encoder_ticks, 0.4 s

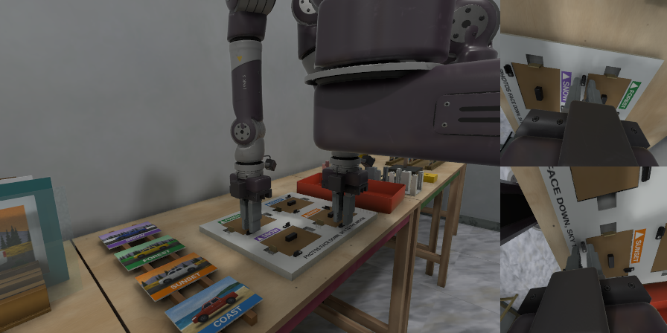R joints -25 42 47 114 0 -23 -64, 230 -109 37, -1 -1 -100, 100 -2 -1, 16. L joints -21 57 18 105 46 0 63, 368 73 36, -1 0 -100, 100 -3 -1, 16. Torso joints 766. Base. Camera -60 475 300, 71 -67 -20, -69 -72 -3
1760,2528,2588,3345,2051,1784,1321,16,1813,2702,2250,3244,2566,2047,2767,16,766,0,0,2048

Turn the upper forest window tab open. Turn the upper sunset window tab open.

1780,2494,2578,3372,2047,1802,1421,16,1812,2804,1998,3391,2490,2055,2729,16,766,0,0,2048
